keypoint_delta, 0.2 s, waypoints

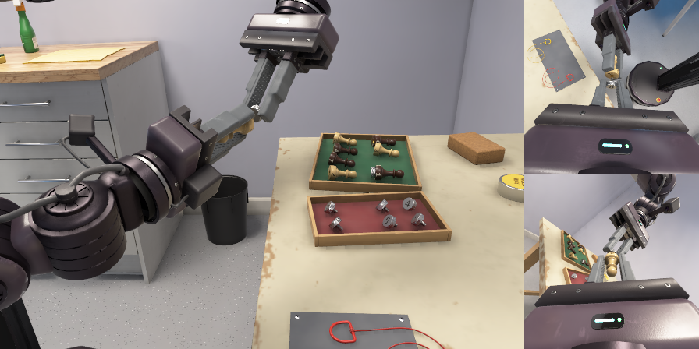R -37 155 465, 62 -15 77, 32 -85 -43, 26. L -12 145 495, -43 73 -53, -78 0 63, 19. Camera 350, -2 43 90, 100 5 0

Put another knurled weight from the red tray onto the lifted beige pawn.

R500500500508478489492522511 L497501496515500489486500512
